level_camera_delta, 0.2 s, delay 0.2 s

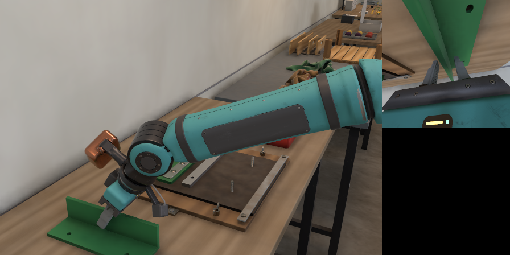R -173 518 722, -48 85 23, -43 0 -90, 38. Camera 1402, 0 39 92, 100 -1 0

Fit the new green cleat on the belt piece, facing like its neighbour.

R500502500500500500500
